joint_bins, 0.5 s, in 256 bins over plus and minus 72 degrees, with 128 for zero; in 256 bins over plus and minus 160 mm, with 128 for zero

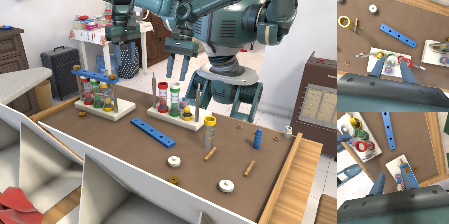R joints 113 36 -103 93 -72 90 -20, 482 -159 235, 1 0 -100, 97 -25 0, 43. L joints 125 12 -115 113 -83 65 95, 411 4 189, 33 0 -94, 0 -100 0, 43. Torso joints 363. Base. Camera 1152 466 526, -73 -49 -48, -55 83 0

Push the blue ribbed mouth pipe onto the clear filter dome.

120 114 133 125 127 113 140 116 128 156 124 127 137 134 96 79 127 128 128 128
